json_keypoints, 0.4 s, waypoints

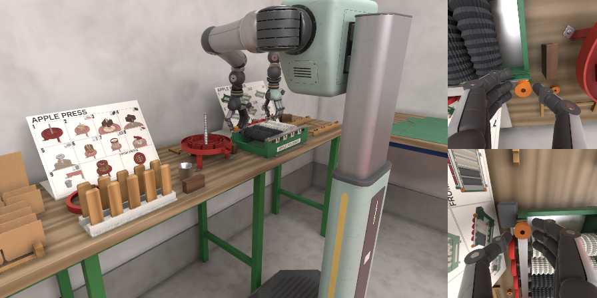R 534 -398 112, -1 0 -100, -100 -4 1, 35, tips 0 -27 145, 23 25 147, 0 26 147, -23 25 146. L 527 -96 109, 0 1 -100, 18 98 1, 35, tips 0 27 145, 23 -26 146, 0 -25 146, -23 -25 146. Base. Camera -423 928 499, 67 -66 -34, -70 -71 -1
{"right": {"points": [534.9, -397.7, 232.0, 561.4, -396.5, 111.7, 506.4, -398.9, 112.2], "thumb": [0.0, -27.1, 144.9], "index": [23.0, 24.9, 146.6], "middle": [0.0, 25.6, 146.7], "ring": [-23.0, 25.0, 146.4]}, "left": {"points": [527.1, -97.3, 229.2, 532.3, -69.0, 109.5, 522.2, -123.0, 108.9], "thumb": [0.0, 27.4, 144.8], "index": [23.0, -25.6, 146.5], "middle": [0.0, -25.2, 146.3], "ring": [-23.0, -25.5, 146.4]}, "base": [0.0, 0.0, 0.000]}

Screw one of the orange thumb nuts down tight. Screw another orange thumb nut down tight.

{"right": {"points": [531.0, -401.8, 231.2, 545.8, -378.9, 111.2, 514.3, -424.0, 111.3], "thumb": [0.0, -27.1, 144.8], "index": [23.0, 25.1, 146.7], "middle": [0.0, 25.9, 146.8], "ring": [-23.0, 24.7, 147.0]}, "left": {"points": [528.2, -100.4, 230.0, 509.7, -79.5, 110.0, 548.1, -119.5, 109.9], "thumb": [0.0, 27.6, 145.0], "index": [23.0, -25.7, 146.4], "middle": [0.0, -25.3, 146.2], "ring": [-23.0, -25.6, 146.3]}, "base": [0.1, 0.0, 0.000]}
